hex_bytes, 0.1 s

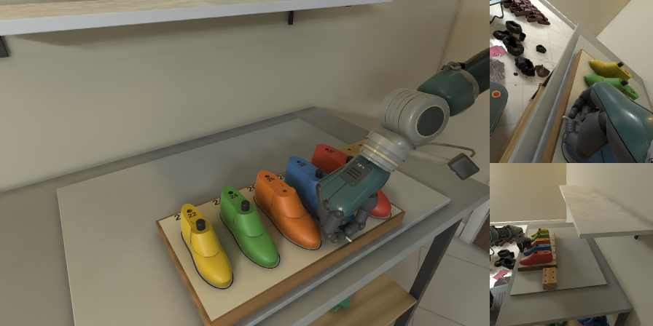R 157 376 353, 0 100 0, -90 0 -43, 0, tips 18 36 106, 19 52 109, 7 44 67, -10 41 60, -21 40 55. Base. Camera 1226, -1 54 84, 100 1 0

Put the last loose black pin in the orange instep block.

7F88007A4800800800FFF800800800800800800800800800800800800800800800800800800
